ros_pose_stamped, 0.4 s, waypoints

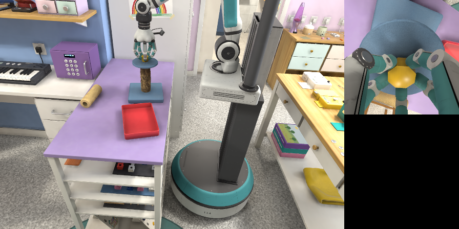R 482 52 1037, 0 0 -100, 30 95 0, 33, tips 0 -24 146, 22 -8 146, 14 19 146, -15 20 146, -22 -7 145. Base. Camera 132 1165 1505, 13 -80 -59, -98 -20 4
pose: {position: {x: 0.4821, y: 0.0516, z: 1.0371}, orientation: {x: 0.151, y: 0.989, z: 0.000, w: 0.000}}
gripper: {position: 0.0326}
thumb: {thumb_x: 0.0000, thumb_y: -0.0244, thumb_z: 0.1462}
index: {index_x: 0.0223, index_y: -0.0078, index_z: 0.1456}
middle: {middle_x: 0.0135, middle_y: 0.0194, middle_z: 0.1458}
ring: {ring_x: -0.0149, ring_y: 0.0199, ring_z: 0.1457}
little: {little_x: -0.0223, little_y: -0.0072, little_z: 0.1455}
base: {forward: 0.0000, left: 0.0000, turn_left: 0.000}

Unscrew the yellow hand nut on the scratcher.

pose: {position: {x: 0.4823, y: 0.0519, z: 1.0381}, orientation: {x: -0.267, y: 0.964, z: 0.000, w: -0.002}}
gripper: {position: 0.0178}
thumb: {thumb_x: 0.0000, thumb_y: -0.0060, thumb_z: 0.1363}
index: {index_x: -0.0002, index_y: 0.0002, index_z: 0.1318}
middle: {middle_x: 0.0003, middle_y: -0.0023, middle_z: 0.1308}
ring: {ring_x: -0.0017, ring_y: -0.0018, ring_z: 0.1307}
little: {little_x: 0.0016, little_y: 0.0001, little_z: 0.1315}
base: {forward: -0.0001, left: 0.0002, turn_left: 0.000}
